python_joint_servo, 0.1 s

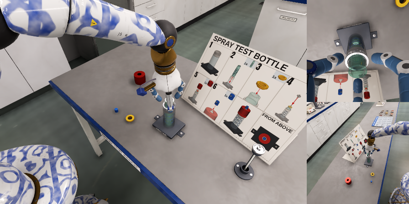R joints -1 30 2 88 2 54 -63, 596 40 143, 13 6 -99, 42 90 11, 55, tips 0 -36 147, 30 17 147, -30 18 146. Torso joints 498. Base. Camera 346 -340 593, 32 63 -71, 87 -49 -4
arm.servo_j([-0.025, 0.523, 0.036, 1.536, 0.041, 0.946, -1.101])
arm.gripper.move(0.055)
arm.move_thumb(0.000, -0.036, 0.147)
arm.move_index(0.030, 0.017, 0.147)
arm.move_middle(-0.030, 0.018, 0.146)
torso.move(0.498)
base.move(0.000, 0.000, 0.000)

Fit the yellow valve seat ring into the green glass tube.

arm.servo_j([-0.025, 0.483, 0.038, 1.523, 0.040, 0.987, -1.097])
arm.gripper.move(0.060)
arm.move_thumb(0.000, -0.038, 0.147)
arm.move_index(0.032, 0.018, 0.147)
arm.move_middle(-0.033, 0.019, 0.147)
